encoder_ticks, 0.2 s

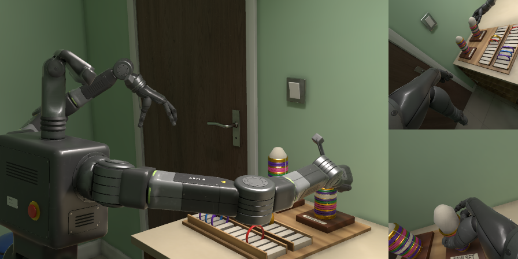R joints 84 58 -75 59 -65 28 -147, 717 -428 157, 47 71 -52, 84 -54 2, 48, tips 15 4 124, 15 90 126, 6 45 63, -10 43 56, -22 42 51. L joints 105 39 -66 84 92 -83 4, 565 154 295, 0 0 -100, -73 68 0, 96, tips 15 12 123, 21 -106 124, 4 -106 125, -13 -107 122, -28 -104 102. Torso joints 215. Base. Camera -743 -1186 691, 73 65 -22, 66 -75 -3
3002,2712,1191,2714,1304,2366,375,48,15,4,124,15,90,126,6,45,63,-10,43,56,-22,42,51,3248,2495,1300,3005,3089,1104,2096,96,15,12,123,21,-106,124,4,-106,125,-13,-107,122,-28,-104,102,215,0,0,2048

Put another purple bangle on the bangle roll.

3002,2711,1192,2711,1306,2367,372,52,15,1,124,15,93,126,6,44,69,-10,41,62,-21,40,57,3248,2495,1300,3005,3089,1104,2095,96,15,12,123,21,-106,124,4,-106,125,-13,-107,122,-28,-104,102,215,0,0,2048
